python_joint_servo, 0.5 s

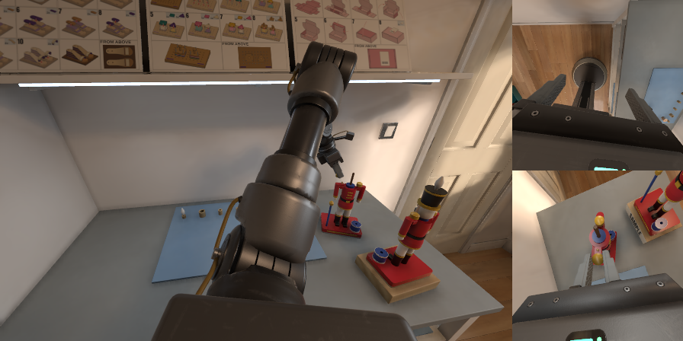R joints 24 136 -103 84 -51 25 40, -204 -782 275, -52 -7 -85, -11 99 -1, 20. L joints 160 -12 -137 77 -27 80 -163, 456 -23 504, 0 0 -100, 0 -100 0, 110. Torso joints 711. Base. Head -85 28. Camera 57 -90 636, 8 -88 -47, -100 -9 0
right.servo_j([0.422, 2.377, -1.799, 1.471, -0.888, 0.433, 0.699])
right.gripper.move(0.020)
left.servo_j([2.798, -0.210, -2.400, 1.342, -0.472, 1.389, -2.844])
left.gripper.move(0.110)
torso.move(0.711)
base.move(0.000, 0.000, 0.000)
head.move(-1.484, 0.485)

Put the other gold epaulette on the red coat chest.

right.servo_j([0.436, 2.365, -1.809, 1.480, -0.884, 0.411, 0.711])
right.gripper.move(0.000)
